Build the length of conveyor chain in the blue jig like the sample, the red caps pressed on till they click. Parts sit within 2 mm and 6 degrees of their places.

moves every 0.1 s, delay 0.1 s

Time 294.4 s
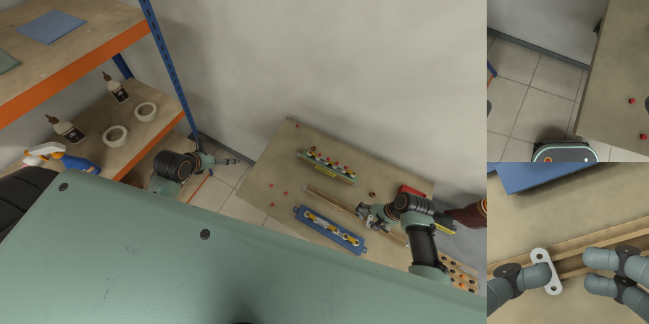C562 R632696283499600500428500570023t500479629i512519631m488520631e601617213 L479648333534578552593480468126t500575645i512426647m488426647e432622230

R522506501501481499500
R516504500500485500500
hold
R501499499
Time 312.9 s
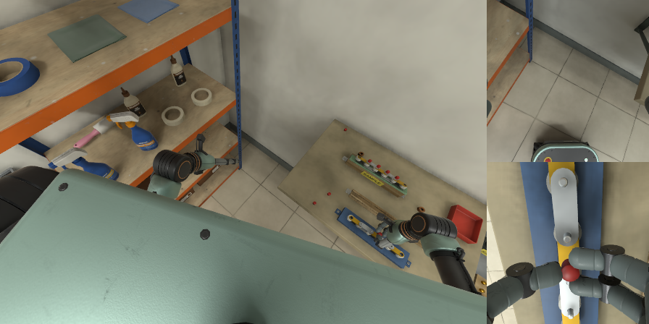C562 R637694268502600501567497574004t500488629i512509631m488508630e608608198 L479648333534578552593480468126t500575645i512426647m488426647e432622230

hold
R499499499
hold
R498499499
R498499499
hold
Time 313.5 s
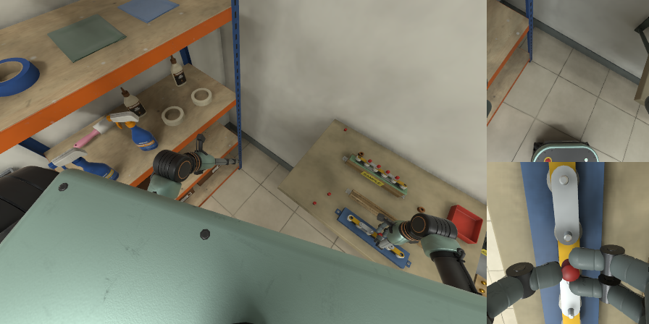C562 R637694268503600501567497574004t500488629i512509631m488508630e608608198 L479648333534578552593480468126t500575645i512426647m488426647e432622230

hold
R495499503500500501500
R492499507500500503500
R490499508500500504500
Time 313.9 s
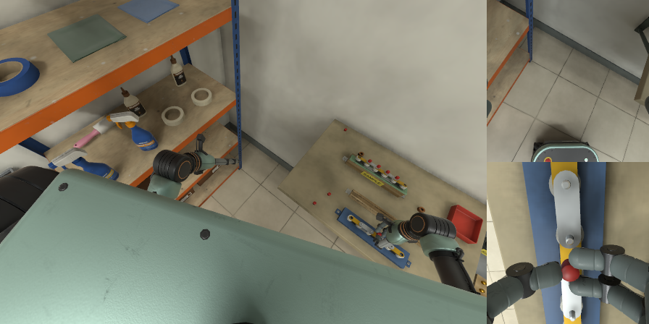C562 R635694269501600501567499574004t500488629i512509631m488508630e607609199 L479648333534578552593480468126t500575645i512426647m488426647e432622230

R491499508500500504500
R494501505
R497503501
R499504499
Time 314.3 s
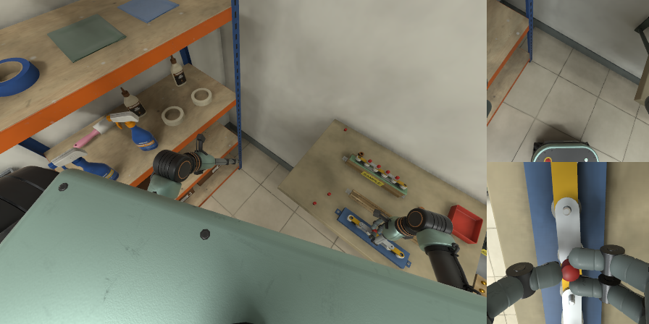C562 R633694271497600501567501574004t500488629i512509631m488508630e606611201 L479648333534578552593480468126t500575645i512426647m488426647e432622230

R499504499
R499504500
R499504500
hold
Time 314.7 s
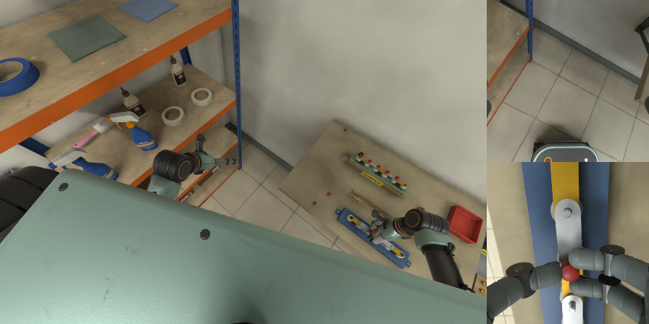C562 R633697271497600501567501574004t500488629i512509631m488508630e605612202 L479648333534578552593480468126t500575645i512426647m488426647e432622230

hold
R499499499
hold
Rm500499500
Rt500501500i500499500
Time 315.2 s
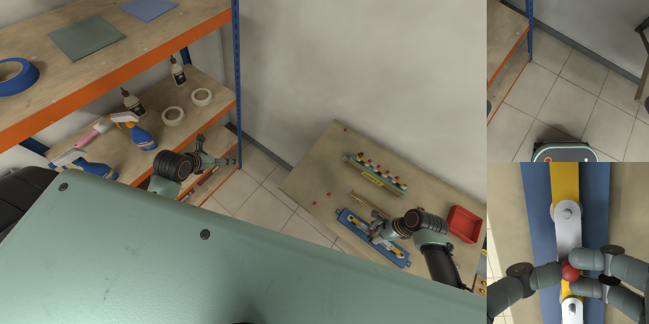C562 R633697271497600501567501574004t500488629i512509631m488508630e605612202 L479648333534578552593480468126t500575645i512426647m488426647e432622230

Rt500499500i500501500m500501500
Rt500498500i500502500m500502500
Rt500496500i500504500m500504500
Rt500495500i500505500m500505500
Rt500494500i500508500m500508500
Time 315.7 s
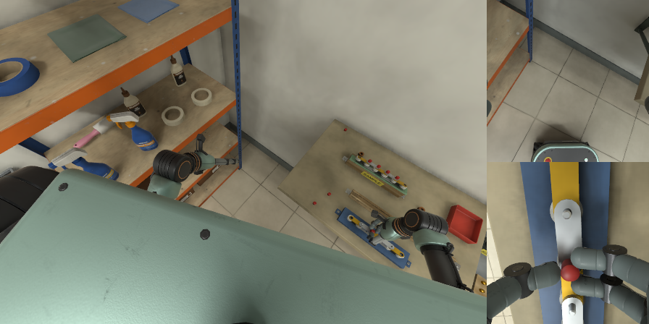C562 R633697271497600501567501574009t500485630i512512631m488511630e605612202 L479648333534578552593480468126t500575645i512426647m488426647e432622230

Rt500497500i500506500
hold
Ri500501500
R499497500
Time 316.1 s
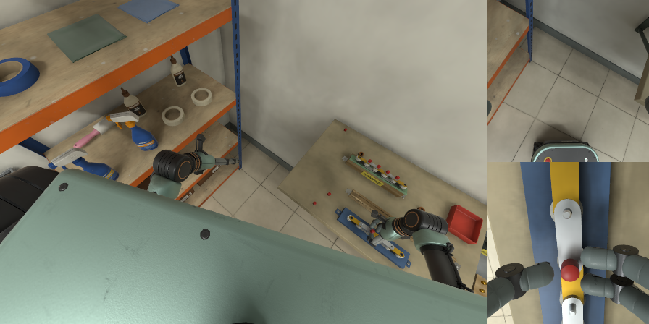C562 R633697271497600501567501574020t500481630i512518631m488518630e605612202 L479648333534578552593480468126t500575645i512426647m488426647e432622230

R499490500
R497482501t500499500i500501500m500501500
R485480508
R470482518
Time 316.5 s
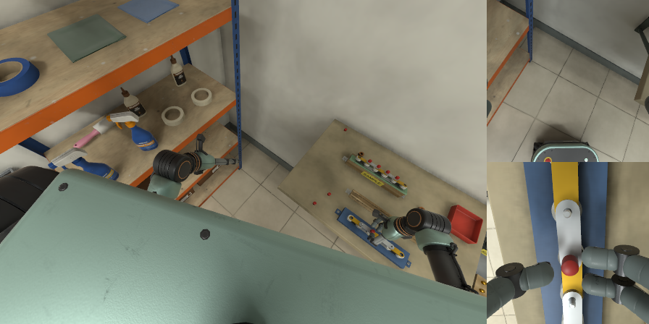C562 R632692272497600501567501574021t500480630i512518631m488518631e606610200 L479648333534578552593480468126t500575645i512426647m488426647e432622230

R457489526500500499500
R452496530
R451504530
R452509530499500499500
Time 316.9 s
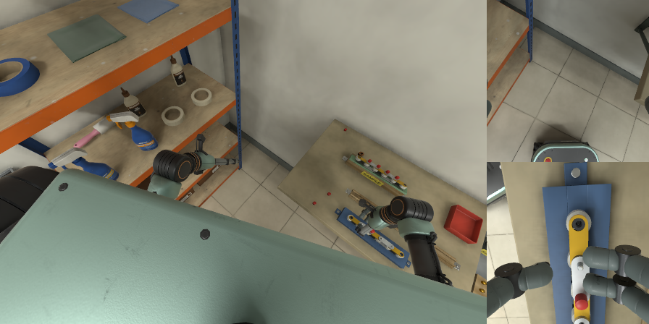C562 R615689283498600501567500574022t500480630i512519631m488519631e591621208 L479648333534578552593480469126t500575645i512426647m488426647e432622230

R453513529
R452515529500500499500
R454515527500500499500
R457514525500500499500
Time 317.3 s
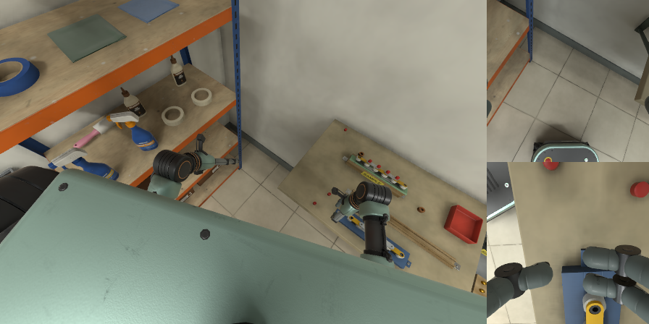C562 R596695295499600500567500574022t500480630i512519631m488519631e570628221 L479648333534578552593480469126t500575645i512426647m488426647e433622230

R466512520
R476509514
R488504507
hold
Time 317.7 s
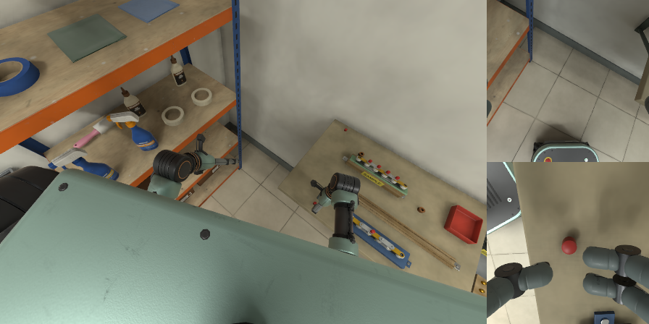C562 R584700303500600500567500574022t500480630i512519631m488519631e561628228 L480648333535578552593480469126t500575645i512426647m488426647e433622230

hold
hold
hold
hold
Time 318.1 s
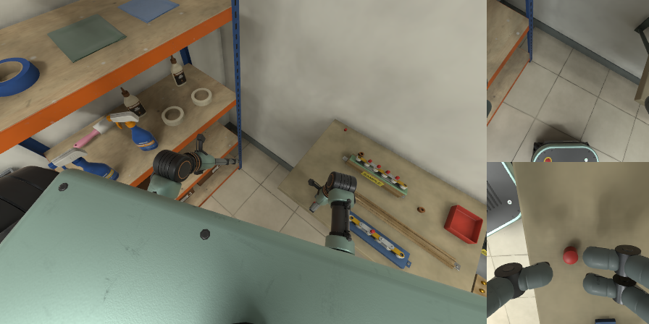C562 R584700303500600500567500574022t500480630i512519631m488519631e560629228 L479648333534578552593480468126t500575645i512426647m488426647e433622230

hold
R501500499
hold
hold
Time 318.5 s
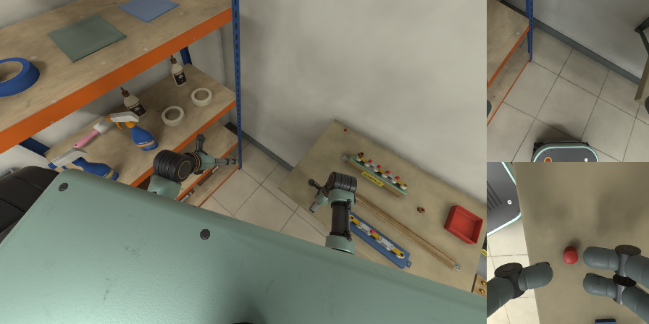C562 R584700303500600500567500574022t500480630i512519631m488519631e561629228 L479648333535578552593480468126t500575645i512426647m488426647e433622230

hold
R500507498
R500515498
R500517498
R500512500
